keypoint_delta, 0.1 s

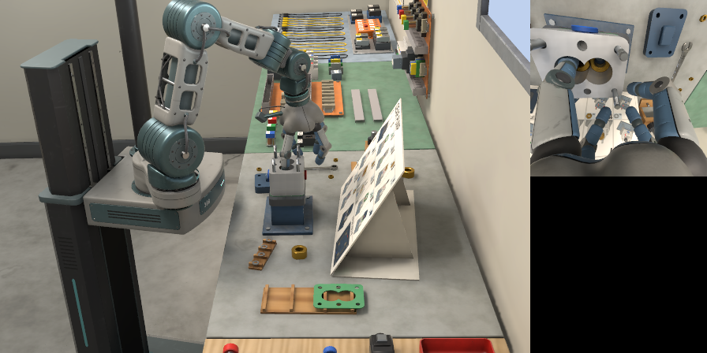R 70 763 1653, 14 98 15, 67 -21 71, 106, tips 0 -93 158, 32 0 157, 0 31 157, -32 0 157. Base. Camera 1713, -2 44 90, 100 5 0

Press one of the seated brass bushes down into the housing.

R500510500497501497503499503t500500499i500500500m500500500r500500500 B500500500
